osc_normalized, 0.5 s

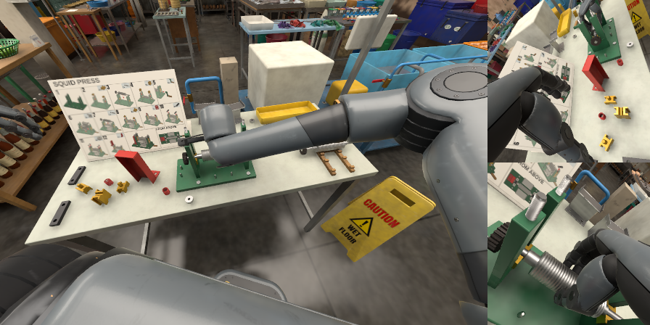R 484 209 899, 0 -1 -100, 89 46 0, 34, tips 17 22 124, 26 72 125, 6 72 125, -15 71 121. L 250 628 1054, 0 0 -100, -82 57 0, 96, tips 17 13 122, 29 -106 123, 6 -107 125, -18 -107 121. Base. Head 14 50. Camera 125 19 1313, 62 16 -77, 25 -97 0

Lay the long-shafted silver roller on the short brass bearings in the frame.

[0.000, 0.004, -0.001, 0.000, 0.000, 0.000, 0.28, -0.033, -0.275, 0.119, 0.013, 0.170, 0.053, 0.000, 0.094, 0.029, -0.001, 0.049, 0.008, 0.000, 0.000, 0.000, 0.000, 0.000, 0.000, -1.00, 0.000, 0.000, 0.000, 0.000, 0.000, 0.000, 0.000, 0.000, 0.000, 0.000, 0.000, 0.000, 0.000, 0.000, 0.000, 0.000, 0.000]
